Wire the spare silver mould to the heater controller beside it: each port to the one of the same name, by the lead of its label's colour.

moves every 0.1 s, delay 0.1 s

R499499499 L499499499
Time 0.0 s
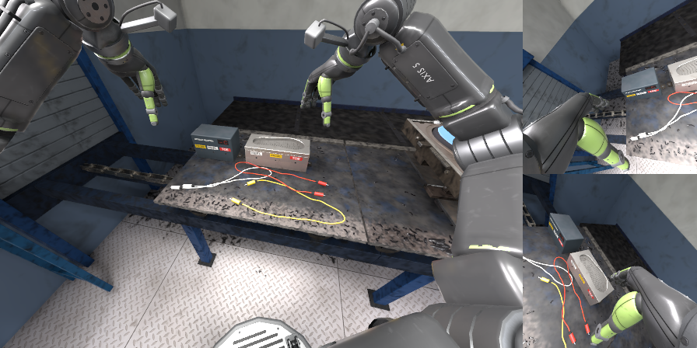C542 R536547360500600500473499596096t515488623i521606624m504606625r487607622l472604602e599540306 L437543352500600500527500404096t515512623i521394624m504394625r487393622l472396602e404536279

Rm500498500
Ri498500500m500481499r500489501l500498501
Ri496500500m500456485r500458494l502476507
Ri495500500m502444462r502436467l506446496
Rm502458456r503448447l507438468
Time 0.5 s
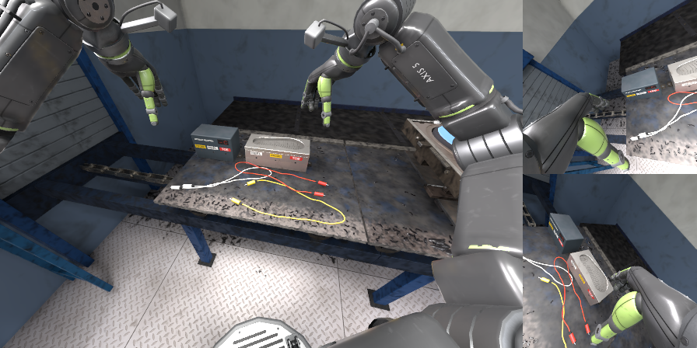C542 R536547360500600500473500596092t515488623i519606624m504585623r487591622l472598605e599540306 L437543353500600500527500404096t515512623i521394624m504394625r487393622l472396602e404536279

Ri498500500m502481468r502475456l504462454
Rl502488462
Rm500499494l500500484
Rt500501500i500499500m500500495r500501495l501500494
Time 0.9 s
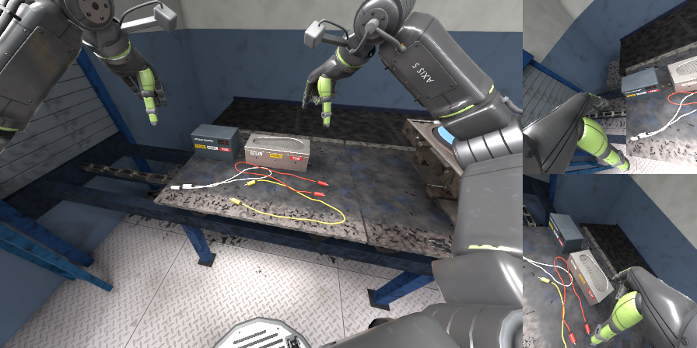C542 R536547360500600500473500596071t515488623i516605624m506543579r490539571l478539565e599540306 L437542353500600500527500404096t515512623i521394624m504394625r487393622l472396602e404536279

R498501499500500501500t500511501i499489501 L499502499500500498500
R494506499499499502500t500514501i500488501 L498507501500501496500
R488514499498498504500t500514499i500485495 L495516505500503493500
R481522500498498507500t500511493i500487488 L493526509500504489500
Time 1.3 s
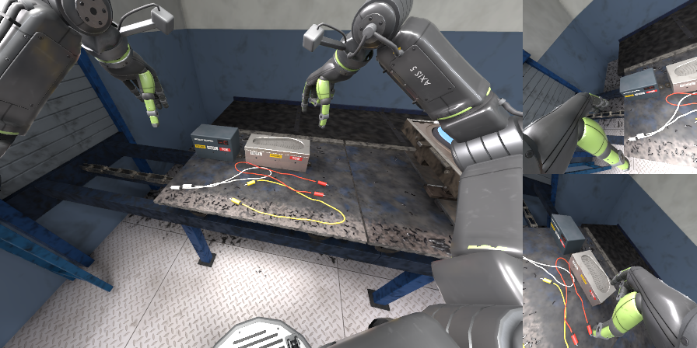C542 R534549360497600499472500596054t515499624i515594625m506543574r490540567l479539559e599541306 L437545353504600500526499403096t515512623i521394624m504394625r487393622l472396602e403538279

R476530501497497509500t500513485i500486483 L492535513500506485500
R472536501496496511500t501511485i501489488 L491541515500507482500
R470539501495496512500t501511489i501490494 L490544516501507480500
R470540500495496513500t501512495i501490499 L490544516501507480500
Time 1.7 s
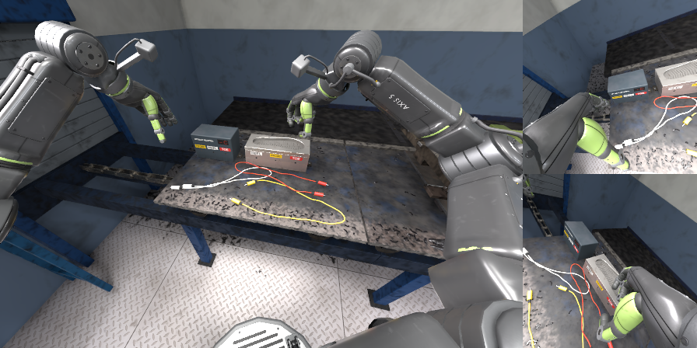C542 R523563360483598493467501594030t516515610i516576608m506543574r490540567l479539559e600548307 L434561359527596498516494402096t515512623i521394624m504394625r487393622l472396602e398551277

R469540500496496513500t501508498i501494500 L491545516500507480500
R470539501496497512500t501509499i501495500 L491545516500507480500
R470539501495496512500t500500499i501497498 L492542515501506481500
R469540502495496513500t500506497i502489495m500500498r500500498l500501498 L493537514501505484500
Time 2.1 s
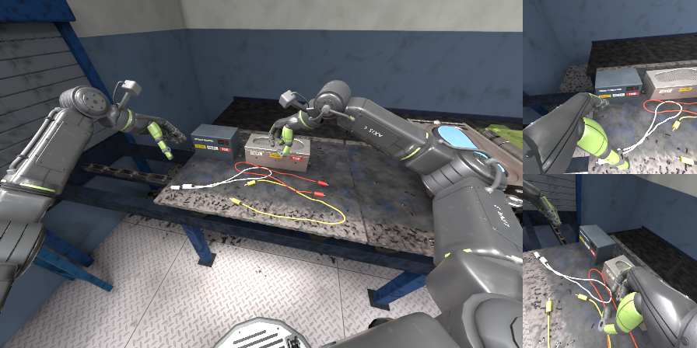C542 R509581361466593484461501592015t517526607i517568608m506543574r490540566l479539559e599558308 L432580367554584494503491400096t515512623i521394624m504394625r487393622l472396602e398566276

R471540501496497512500t501500500i500498500m500500501r500500499l500500501 L495528510500504488500
R476540500497497510500t500502501m500500501l500500501 L496518506500503492500
R482536500498498507500t500500501i499500501m500500501l500500501 L498509502500501496500
R488531500499499505500t501510496i502490495m500500497r500501498l500500498
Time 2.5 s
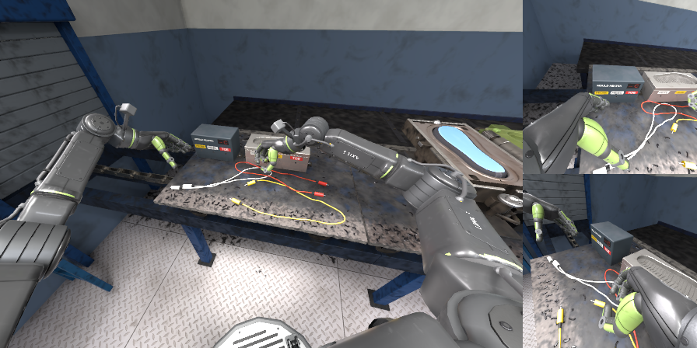C542 R497598361453585476456501590011t517528606i518564607m506543574r490540566l479539560e595570309 L430591371566574490496491401096t515512623i521394624m504394625r487393622l472396602e403572278

R494523499t500501500i500501501m500501500r500500501l501500500 L499499499501500500500
R498515499500500501500i499504502m500500501r500500501l500500501
R499507499 L499499498500500500500
hold
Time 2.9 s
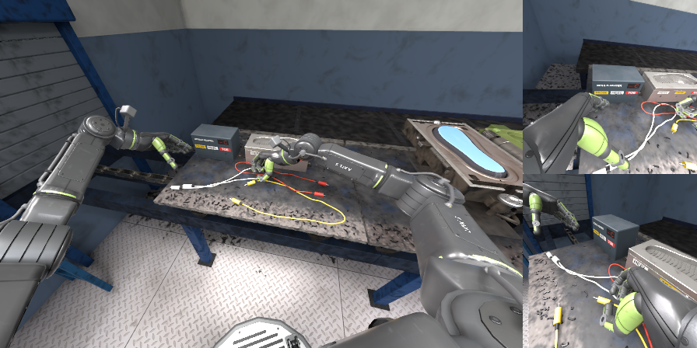C542 R495607361450583475455500590009t517530606i518564608m506543574r490540566l479539560e593575308 L430592371567574491496491400096t515512623i521394624m504394625r487393622l472396602e403573278

hold
L500498499
hold
hold
hold
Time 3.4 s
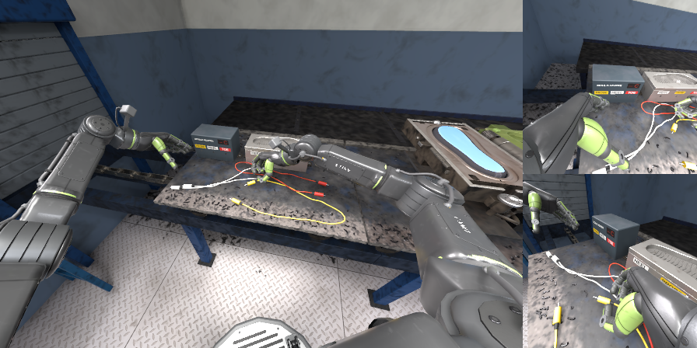C542 R495608361450583475455500590010t517529606i517565608m506543574r490540566l478539560e593576308 L430591371567574491496491400096t515512623i521394624m504394625r487393622l472396602e403572278

hold
hold
R499498498 L499498497
hold
hold
L500499499
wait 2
R498504500
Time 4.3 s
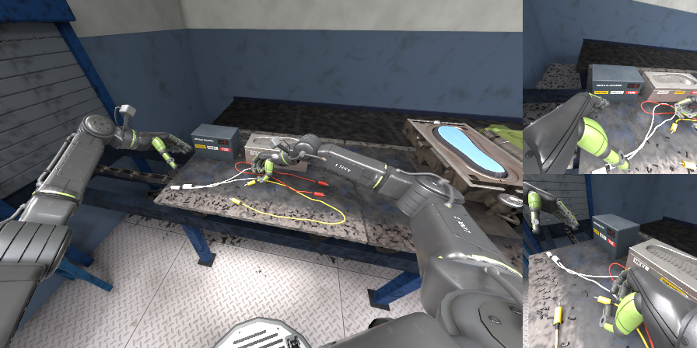C542 R495607361450583475455500590010t517529606i517565608m506543574r490540566l478539560e593576308 L430591371567574491496491400096t515512623i521394624m504394625r487393622l472396602e403573278

R496510501
R493516502
R492519503
R494518502
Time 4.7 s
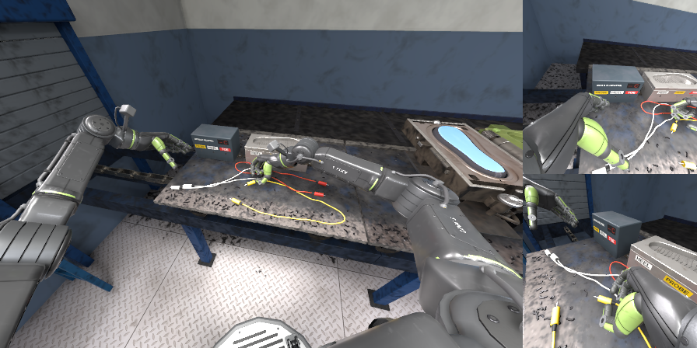C542 R493612362450583475455500590010t517529606i517565608m506543574r490540566l478539560e592577309 L430591371566574491496491400096t515512623i521394624m504394625r487393622l472396602e403572278

R496515501501501500500
R499510500
R500507499t500505500i500495500
hold
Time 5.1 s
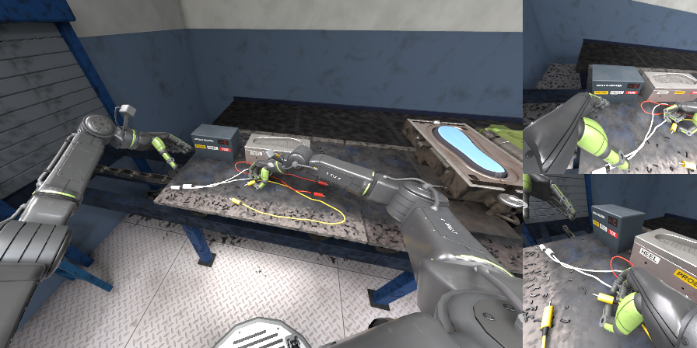C542 R491618363449583477456499590010t517529606i517565608m506543574r490540566l479539560e590580309 L430591371566574491496491400096t515512623i521394624m504394625r487393622l472396602e403572278

Ri501495500
Ri501494500
R500505498t500501500
Rt500497500i500499499
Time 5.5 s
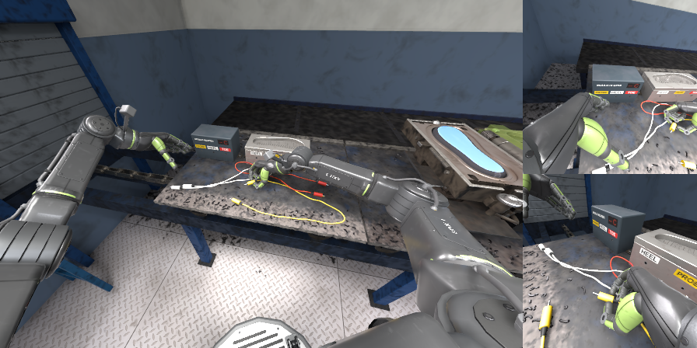C542 R491618364450583478456498590003t517534606i518560608m506543574r490540566l479539559e590580309 L430591371567574491496491400096t515512623i521394624m504394625r487393622l472396602e403572279

Rt501503498i501494497m500500499r500500499l500500499
Rt501509496i501491495m500500497r500500497l501500497
Rt501512494i502489494
R500503497t501511495m500500497r500500497
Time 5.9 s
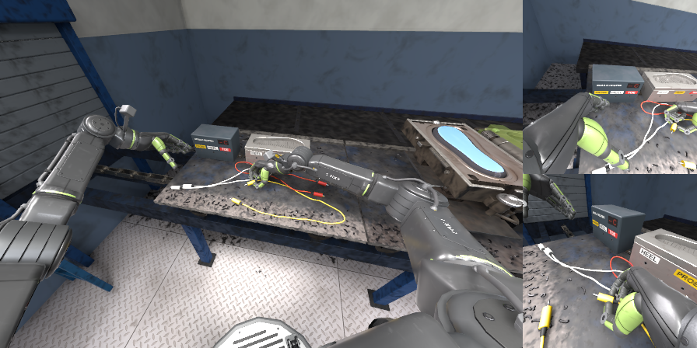C542 R491618364450584478456498590002t518534606i519557607m506543573r490540565l479539558e590580309 L430591371567574491496491400096t515512623i521394624m504394625r487393622l472396602e403572278

R500500497i502490495m500500497r500500497l500500497
R501496497497502501500m500500497
R501491497497504502500m500500497r500500497
R502487499497509502500i502489494m500500497r500501497l501501498
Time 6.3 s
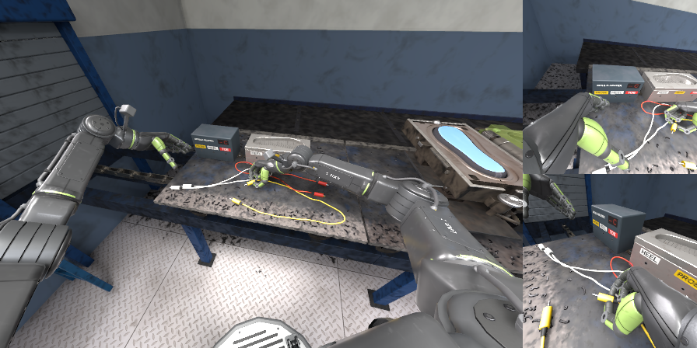C542 R491618363450583476457499590001t518535606i519557608m506543569r490540561l479539555e590580309 L430591371567574491496491400096t515512623i521394624m504394625r487393622l472396602e403572278

R503487500495514503500e506493499
R504490500493519504500m500500497r500501497l500501498e506496498
R505493500492522504500
R505495500492524504500
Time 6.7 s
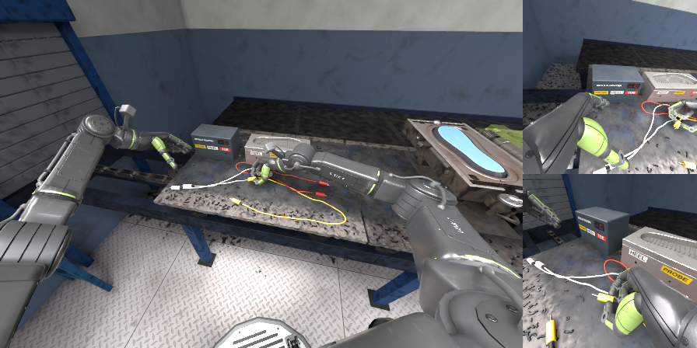C542 R492613363442579481475505597001t518534606i519557608m506543566r490540558l479540553e592578308 L430591371567574491496491400096t515512623i521394624m504394625r487393622l472396602e403572278

R505495499492524504500m500501498r500501499l500501499
R504495499492524504500
R504495500491524504500
R504496499491524505500m500501499r499501499
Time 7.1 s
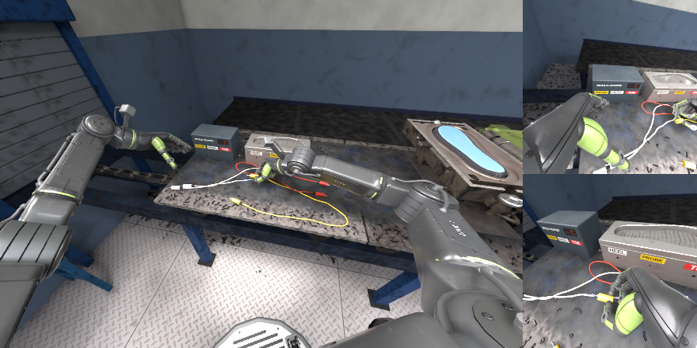C542 R494611364433574494509517598001t518534606i519557608m506544563r490541557l478541552e593580307 L430591371567574491496491400096t515512623i521394624m504394625r487393622l472396602e403572278

R504496499492524504500
R504495499492525504500
R503494499492524504500
R503495499491524504500
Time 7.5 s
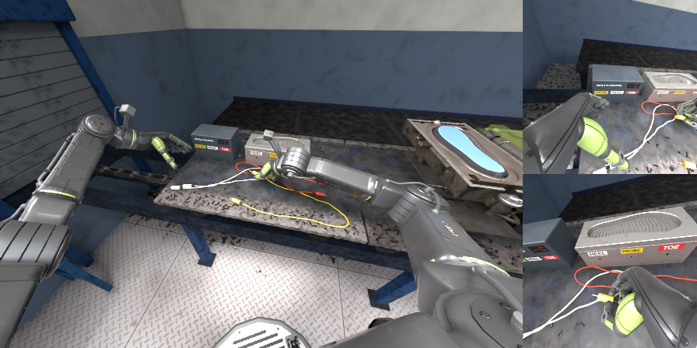C542 R496610365429570508538529588002t518534606i519557608m506545562r490542556l478542551e590582308 L430591371567574491496491400096t515512623i521394624m504394625r487393622l472396602e403572278

R503495499492523504500
R503495499493521504500
R502495500494518503500
R501496500495513502500
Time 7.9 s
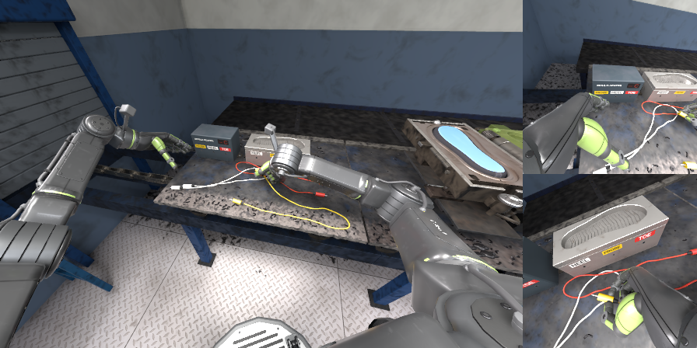C542 R498608366431567526565543562002t518534606i519557608m506545562r490542556l478542551e584583311 L430591371567574491496491400096t515512623i521394624m504394625r487393622l472396602e403572278

R501498499497508501500
hold
hold
hold
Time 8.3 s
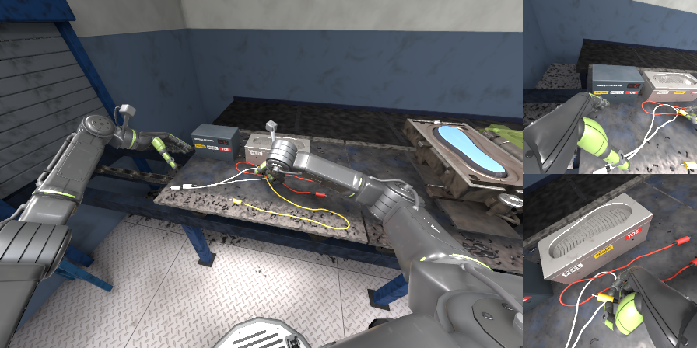C542 R499607366433567532572548551002t518534606i519557608m506545562r490542556l478542551e581583312 L430591371567574491496491400096t515512623i521394624m504394625r487393622l472396602e403572278

hold
hold
R501499500499503501500
R503499501498508501500
R506500502497514502500
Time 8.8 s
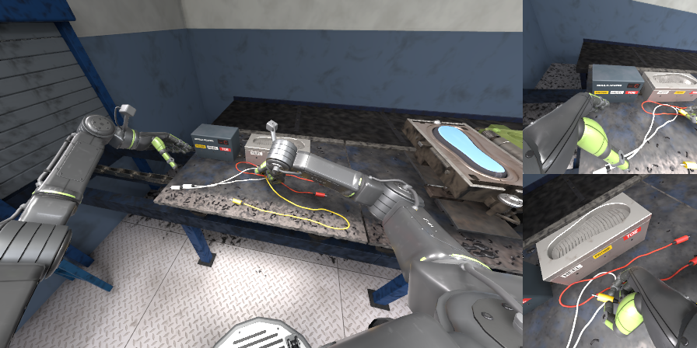C542 R499607366434567533573549548002t518534606i519557608m506545562r490542556l478542551e581583312 L430591371567574491496491400096t515512623i521394624m504394625r487393622l472396602e403572278

R509500503496519503500
R511501504495522504500
R511501505495523504500e492494505
R511501505495524504500e494485508
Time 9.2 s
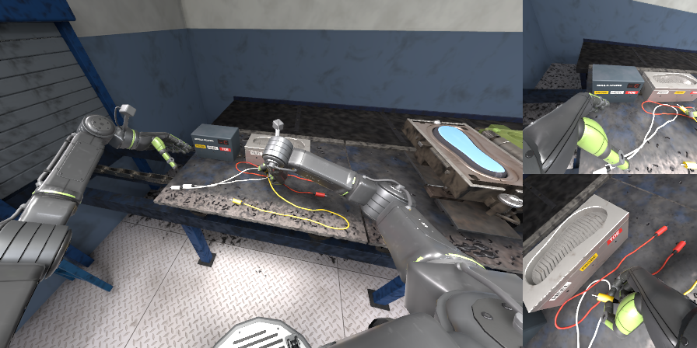C542 R504608369442567547581555522002t518534606i519557608m506545562r490542556l478542551e577584313 L430591371567574491496491400096t515512623i521394624m504394625r487393622l472396602e403572278

R511500506495524504500e495481509
R511500506494522504500e494486507
R510500506495520503500e492489506
R507500506496515502500e494489505
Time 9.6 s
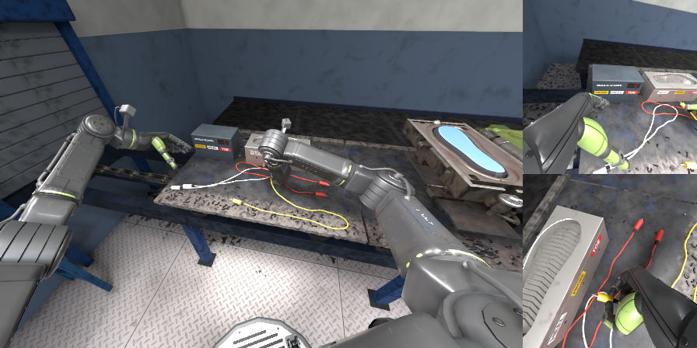C542 R509609372456568558579560489002t518534606i519557608m506545562r490542556l478542551e575578316 L430591371567574491496491400096t515512623i521394624m504394625r487393622l472396602e403573278

R505500506498510502500e497492503
R503499505
R501499503
hold
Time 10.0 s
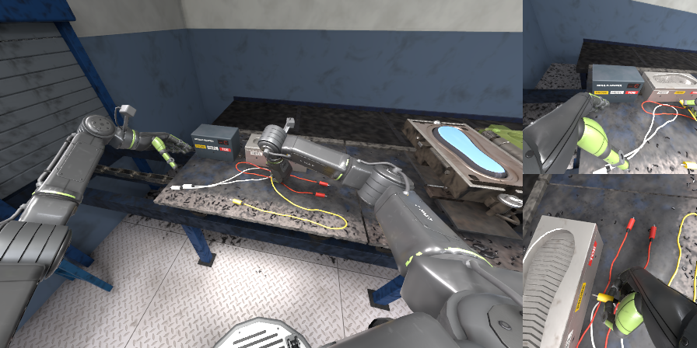C542 R511610375462569562576561477002t518534606i519557608m506545562r490542556l478542551e574575317 L430591371567574491496491400096t515512623i521394624m504394625r487393622l472396602e403573278

R500499499
hold
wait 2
R500499502
R500499505501501500500
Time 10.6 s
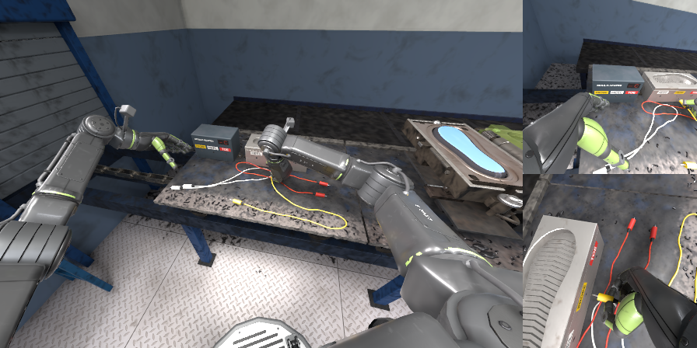C542 R511610376462569562576561478002t518534606i519557608m506545562r490542556l478542551e574575317 L430591371567574491496491400096t515512623i521394624m504394625r487393622l472396602e403573278

R500498505
R500498504
R501498504
R501498504
